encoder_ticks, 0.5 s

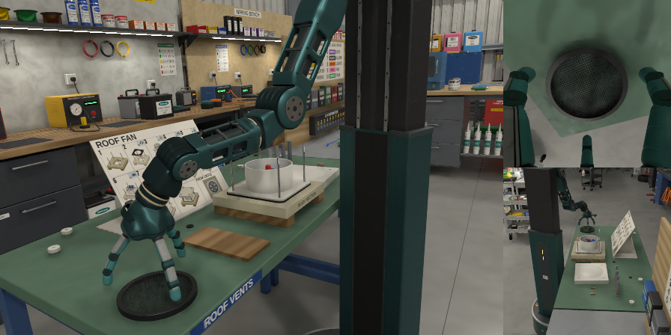R joints -3 25 58 -26 -51 -138, 571 -13 848, 0 0 -100, -88 48 0, 148, tips 0 -91 149, 79 46 148, -79 46 148. Torso joints 806. Base. Camera 776 654 1233, -54 -80 -26, -82 57 -6
2016,2330,2712,1756,1472,476,148,0,-91,149,79,46,148,-79,46,148,806,0,0,2048

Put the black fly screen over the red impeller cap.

2017,2367,2558,1703,1577,552,148,0,-92,149,79,46,148,-79,46,148,806,0,0,2048
